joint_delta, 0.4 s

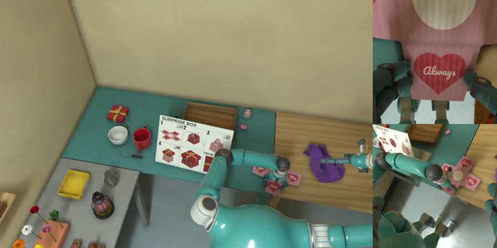R joints 42 107 42 107 -43 92 -60, 345 -268 497, 39 56 -73, 48 -80 -36, 126, tips 0 -75 146, 12 74 147, -12 74 147. L joints 103 19 -77 86 -101 87 -10, 437 -99 23, 2 1 -100, -15 -99 -1, 66, tips 0 45 145, 12 -39 147, -12 -36 147. Torso joints 403. Base. Camera -477 182 1647, 60 14 -79, 21 -98 -1

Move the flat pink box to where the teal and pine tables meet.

R500500499499500500499500 L492495493492491491497485t500491499i500508499m500508499 B500500500
